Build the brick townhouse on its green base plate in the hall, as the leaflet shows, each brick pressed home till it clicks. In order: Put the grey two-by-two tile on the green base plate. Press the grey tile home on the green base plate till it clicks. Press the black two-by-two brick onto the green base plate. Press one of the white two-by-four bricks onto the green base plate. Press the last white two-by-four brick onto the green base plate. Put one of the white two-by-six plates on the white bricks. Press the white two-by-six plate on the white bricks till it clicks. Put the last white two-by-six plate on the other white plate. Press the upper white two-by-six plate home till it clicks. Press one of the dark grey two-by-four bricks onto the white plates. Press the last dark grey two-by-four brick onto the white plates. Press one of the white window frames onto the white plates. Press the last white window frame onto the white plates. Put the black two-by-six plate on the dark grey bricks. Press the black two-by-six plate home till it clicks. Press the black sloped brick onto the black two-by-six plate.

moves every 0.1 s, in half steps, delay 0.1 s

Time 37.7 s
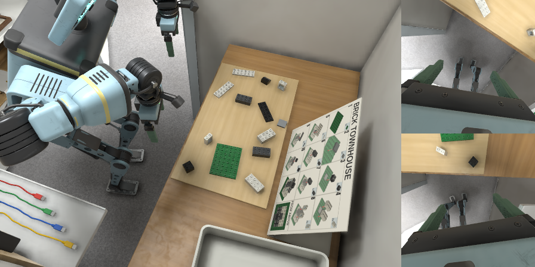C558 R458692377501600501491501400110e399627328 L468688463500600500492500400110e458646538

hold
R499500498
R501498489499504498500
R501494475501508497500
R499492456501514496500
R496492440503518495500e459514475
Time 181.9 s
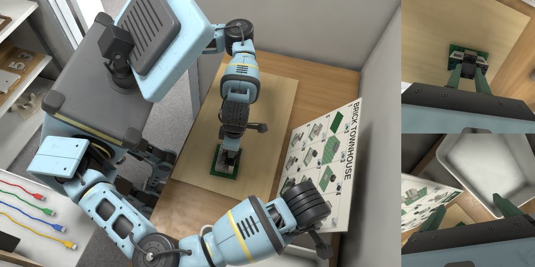C558 R543697295500600500429500429110e472664274 L517725370501600500475500403031e524670446

L500518500
L500520500
L500522500
L500520500
L500512500
L500506500
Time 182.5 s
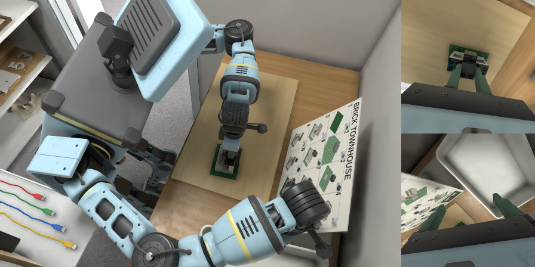C558 R543697295500600500429500429110e472664274 L517725370501600500475500403031e525671446

L500504500
hold
hold
L500504500500502500539
hold
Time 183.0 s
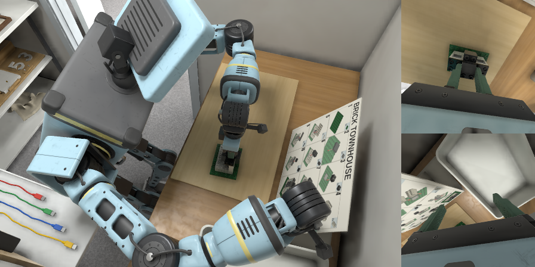C558 R543697295500600500429500429110e472664274 L517725370501600500475500403031e525671446

hold
hold
hold
hold
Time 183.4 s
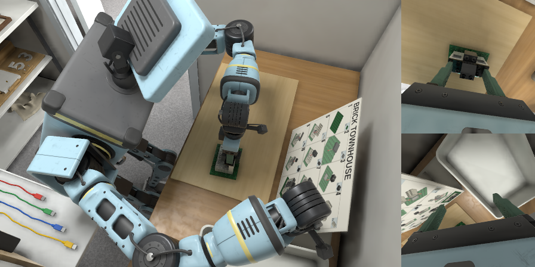C558 R543697295500600500429500429110e472664274 L517726370501600500474500403070e525671446

L500482500
L500452500
L514442513
L538454534
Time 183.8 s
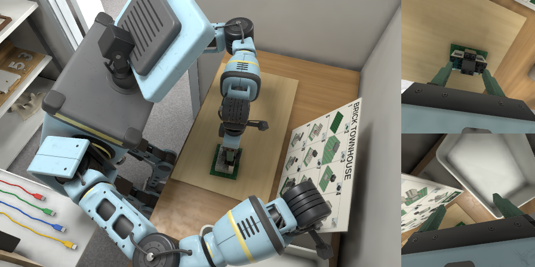C558 R543697295500600500429500429110e472664274 L517721370501600500474500403070e524669446

L556468552
L563470557e497484558
L563470557
L563470557
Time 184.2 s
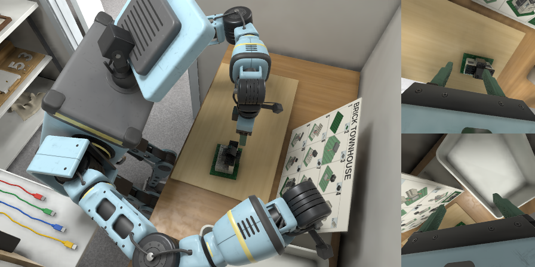C558 R543697295500600500429500429110e472664274 L529712381501600499474500403070e524665455

L548478545
L523488523
L505498504
hold
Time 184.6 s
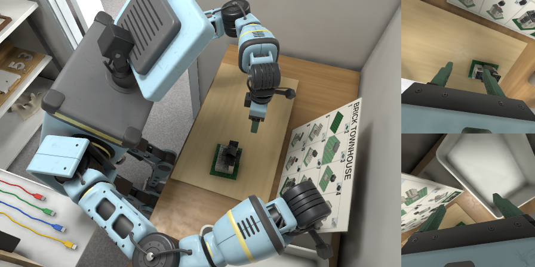C558 R543697295500600500429500429110e472664274 L537708388500600499474499403070e523663463

hold
hold
hold
hold
